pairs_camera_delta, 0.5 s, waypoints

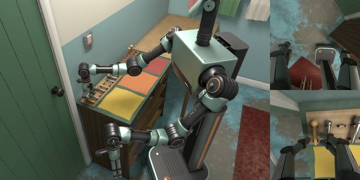R -322 49 1413, -1 75 66, 45 -59 67, 24, tips 0 -21 146, 12 20 147, -12 20 146. L -100 363 1004, -1 76 66, -24 -64 73, 126, tips 0 75 145, 12 -74 147, -12 -74 147. Base. Camera 1828, 1 -75 -66

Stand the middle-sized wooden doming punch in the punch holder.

R: position x=+0 y=+22 z=+19 grip=+1 thumb thumb_x=+0 thumb_y=-1 thumb_z=+0 index index_x=+0 index_y=+0 index_z=+0 middle middle_x=+0 middle_y=+0 middle_z=+0 | L: position x=+0 y=+0 z=+0 rotation rx=+0.0 ry=+0.0 rz=+0.0 | base forward=+0 left=+0 turn_left=+0.0
